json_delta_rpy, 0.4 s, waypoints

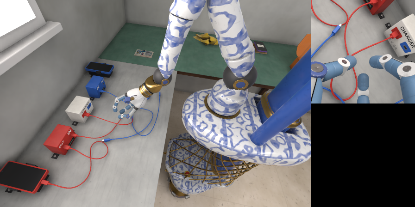R 505 124 897, 66 34 -67, 52 -85 8, 24, tips 0 -20 147, 17 10 147, -17 10 147. Base. Camera 297 497 1447, 9 -64 -76, -98 -19 5

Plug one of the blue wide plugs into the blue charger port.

{"arm": {"position": {"x": -10.6, "y": 88.7, "z": -39.7}, "rotation": {"roll": -17.0, "pitch": -3.9, "yaw": 11.6}, "index": {"index_x": 0.1, "index_y": 0.0, "index_z": 0.0}, "middle": {"middle_x": 0.0, "middle_y": 0.1, "middle_z": 0.0}}}
